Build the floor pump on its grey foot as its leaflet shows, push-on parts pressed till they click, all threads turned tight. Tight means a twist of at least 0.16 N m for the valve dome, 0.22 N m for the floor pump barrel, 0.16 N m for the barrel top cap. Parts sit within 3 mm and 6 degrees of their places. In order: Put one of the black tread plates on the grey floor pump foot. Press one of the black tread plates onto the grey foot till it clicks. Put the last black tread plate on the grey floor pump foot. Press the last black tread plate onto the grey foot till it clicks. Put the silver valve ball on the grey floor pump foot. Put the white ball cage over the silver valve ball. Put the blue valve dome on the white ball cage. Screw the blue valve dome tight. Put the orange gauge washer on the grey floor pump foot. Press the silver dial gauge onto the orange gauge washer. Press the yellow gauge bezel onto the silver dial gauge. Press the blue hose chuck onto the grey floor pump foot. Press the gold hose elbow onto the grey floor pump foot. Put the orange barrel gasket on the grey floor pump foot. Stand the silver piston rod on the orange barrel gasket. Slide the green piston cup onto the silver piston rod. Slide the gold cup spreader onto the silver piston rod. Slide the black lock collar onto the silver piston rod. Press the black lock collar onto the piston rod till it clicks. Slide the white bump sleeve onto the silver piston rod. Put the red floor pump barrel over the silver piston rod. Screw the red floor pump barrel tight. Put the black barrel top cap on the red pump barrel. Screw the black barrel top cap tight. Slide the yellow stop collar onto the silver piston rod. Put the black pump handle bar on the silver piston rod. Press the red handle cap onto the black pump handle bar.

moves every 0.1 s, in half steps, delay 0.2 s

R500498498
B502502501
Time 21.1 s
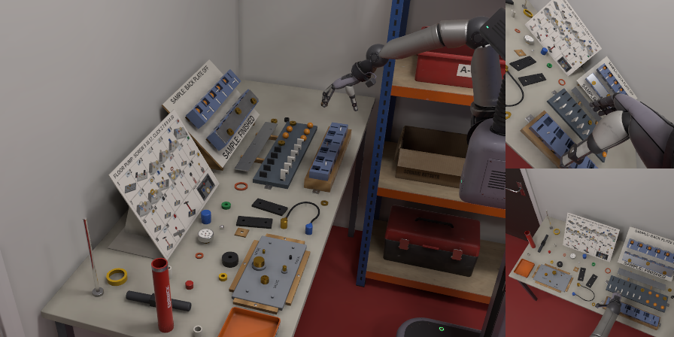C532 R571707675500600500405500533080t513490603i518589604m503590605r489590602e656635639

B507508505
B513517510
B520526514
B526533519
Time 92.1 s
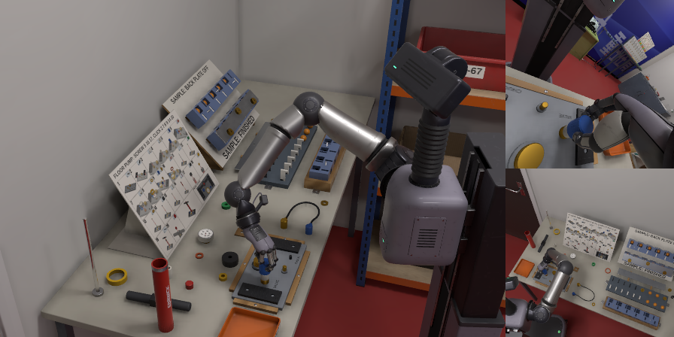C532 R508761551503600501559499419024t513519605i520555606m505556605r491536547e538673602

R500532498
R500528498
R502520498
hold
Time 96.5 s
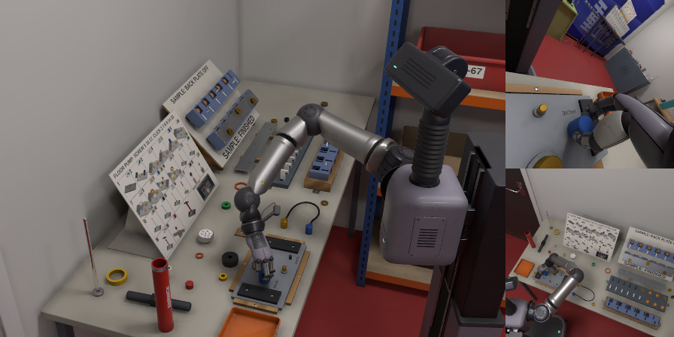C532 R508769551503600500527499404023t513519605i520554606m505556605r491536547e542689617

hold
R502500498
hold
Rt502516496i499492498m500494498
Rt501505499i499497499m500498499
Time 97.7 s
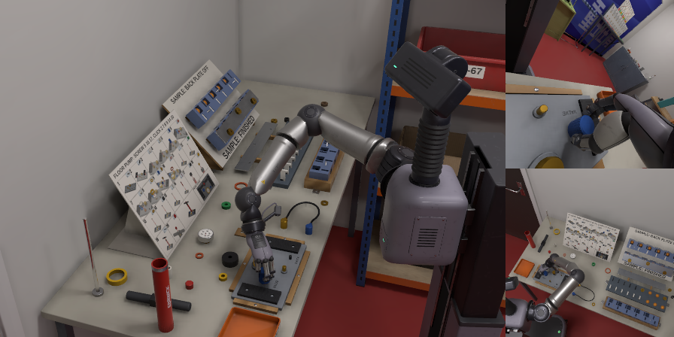C532 R508769551503600499529498404031t513515605i520558606m505559606r491536547e542690618

R500498500498358502500r501499504
R500498500498356502500t500501500r500499504
R500498498498354500500
R500498498500354500500r500500502
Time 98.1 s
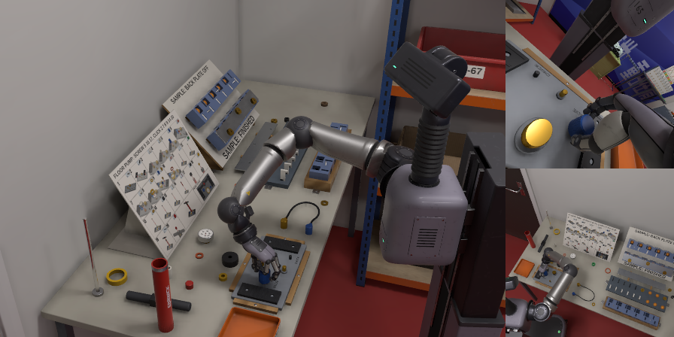C532 R508769551500600500589500454037t513514605i520564606m505564606r492534553e534693607

R500498498500354500500
R500498498502354500500
R502498498502354500500
R502498498502356500500
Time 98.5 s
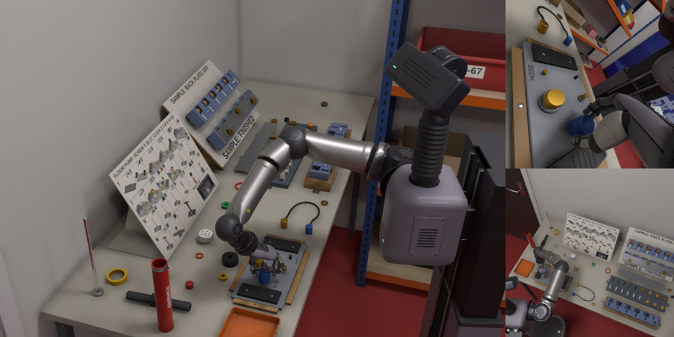C532 R508769551500600499595500532036t513515605i520564606m505564606r492534555e528694593

R502498498502356500500
R500496498500356500500
R500498498500354500500
R502498498500354500500
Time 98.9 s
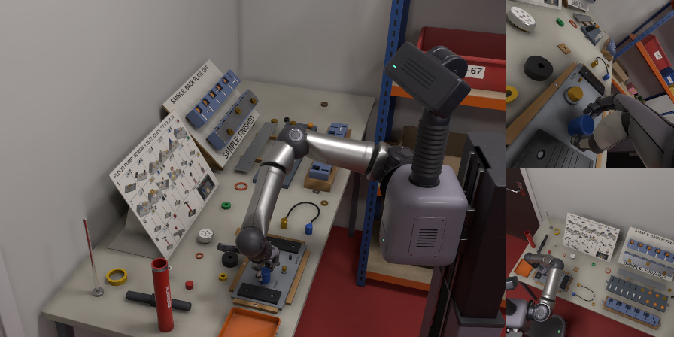C532 R508769551500600500552500586036t513515605i520564606m505564606r492534555e527689586

R502498498502354500500
R502498498502356500500
R502498498500356500500
R504498498500356500500e536462568
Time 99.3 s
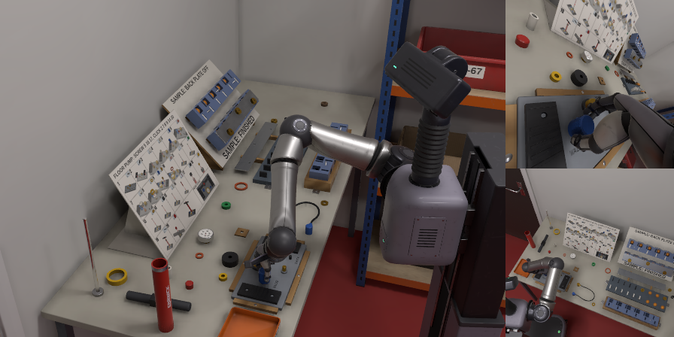C532 R507769551500600500474500597036t513515605i520564606m505564606r492534555e529682587

R504498498500354500500
R504498498500354500500
R504496496500354500500
R504498496500354502500
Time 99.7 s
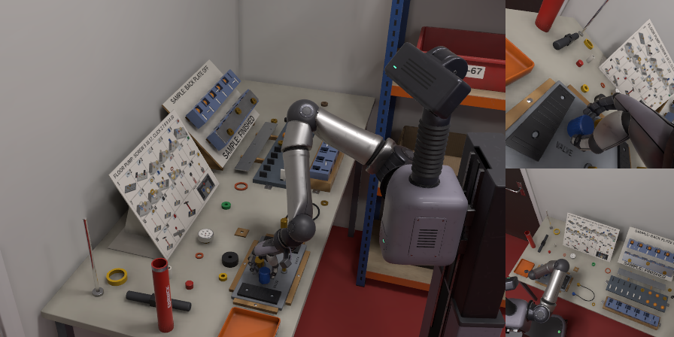C532 R507769551500600500408500540036t513515605i520564606m505564606r492534555e534676596

R504498498500354502500
R504498500500354502500
R502498500500354502500
R500498502500354500500
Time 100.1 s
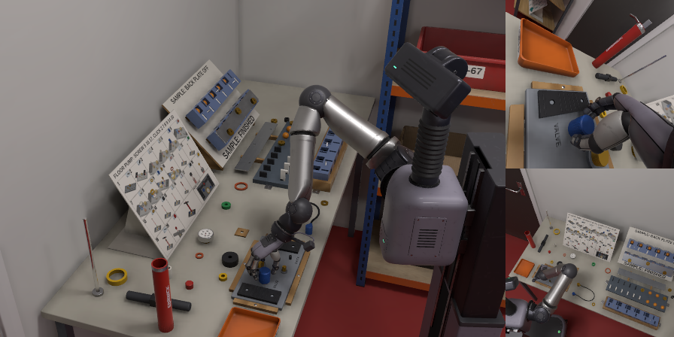C532 R508769551500600500408500462036t513515605i520564606m505564606r492534555e543671608

R500498502500354500500
R502498504500362498500t500505500i500494500m500495500e476506471
R502498504500398498500t500506500m500494500
R502498502500440498500i500493500m500494500
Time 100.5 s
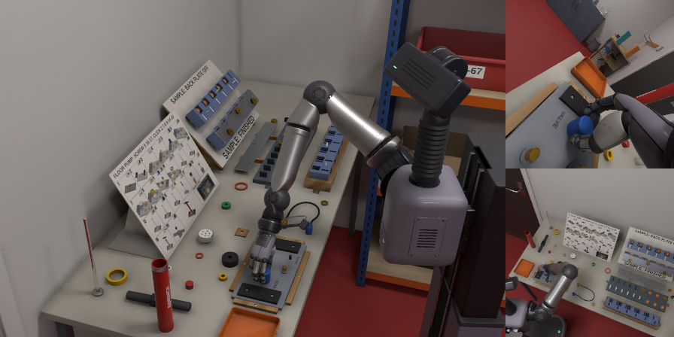C532 R508769550499600500464499407036t513515605i520564606m505564606r492534555e545668609

R502498500500472500500t500505500i500493500m500494500
Rt499500500i499498500m500497500
Rt500507498i499495498m500496498
Rt500515496i498492497m500494497r500500497
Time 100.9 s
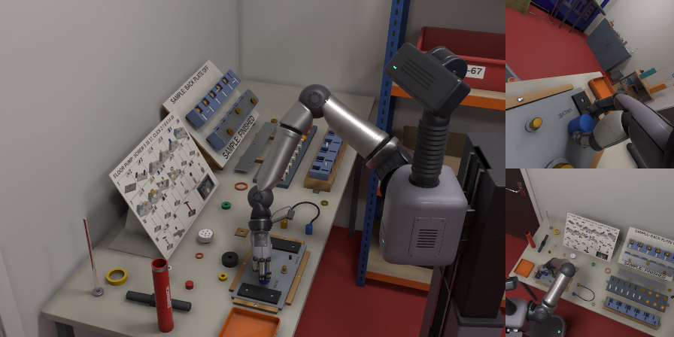C532 R508769551500600500497500400026t513519605i521558606m505558606r492534555e542669606

Rt501520494i499489497m500491496
hold
R500498498500508500500r500500498
R500498498500544500500i498490497r500500498
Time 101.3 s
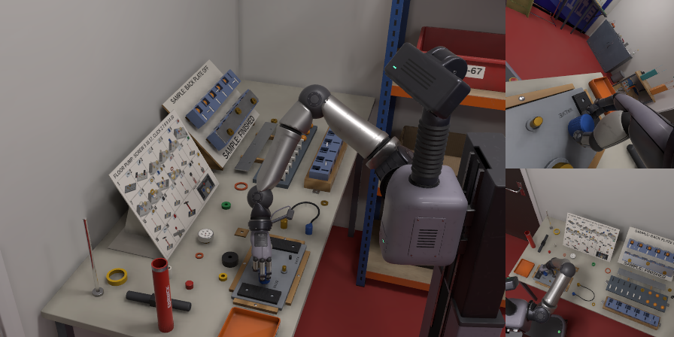C532 R508769551500600500499500400023t513521604i520557605m505557605r492534553e542670606

R500498498500586500500r500500498
R500498498500618500500
R500498498500634500500r500500498
R500498500500640500500e507514522
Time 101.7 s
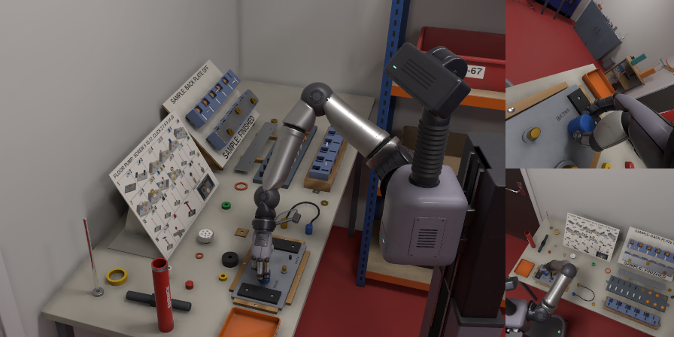C532 R508769551500600500472499404023t513521604i521556605m505557605r492534550e544669608

R502498500502642498500
R502498500502642498500r500501498e471530484
R502498500502642500500
R502498500502642502500
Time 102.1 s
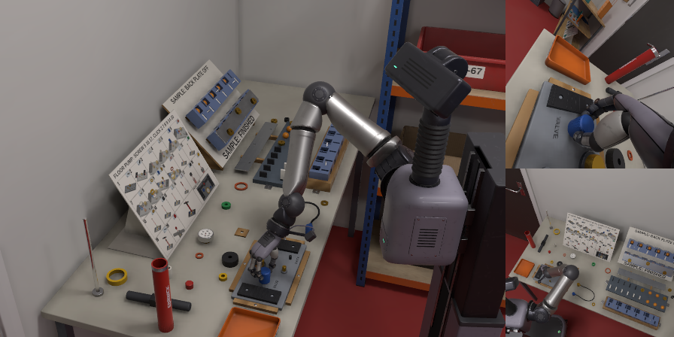C532 R508769551500600499413500450023t512520604i520556605m505556605r492534549e545670611

R502498500502642502500
R502498500502642502500
R502498500502642500500
R502498500502642500500t503519494r500501500e458544432
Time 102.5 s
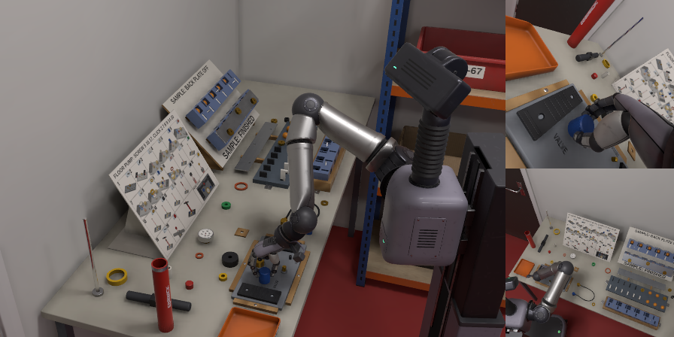C532 R507769551501600499401501516023t512520604i520556605m505556605r492535547e538674603

R502498498502642500500
R502498498502642500500
R502498498502642500500
R502498498500642500500
